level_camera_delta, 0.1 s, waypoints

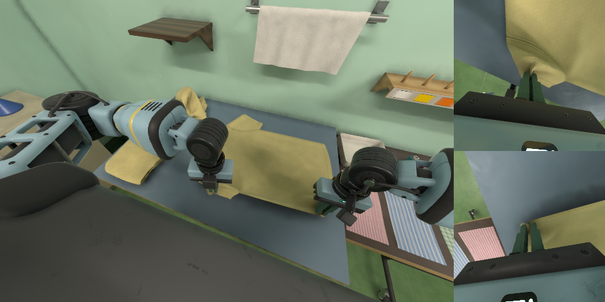R 288 471 145, -4 100 -9, -94 0 33, 8. L -42 439 202, -2 100 -6, 100 1 -7, 3. Base. Head 20 52. Camera 515, 0 78 62, 100 0 0

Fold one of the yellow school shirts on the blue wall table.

R506480515496499501499 L512460531499506501499 B500501500 E500499
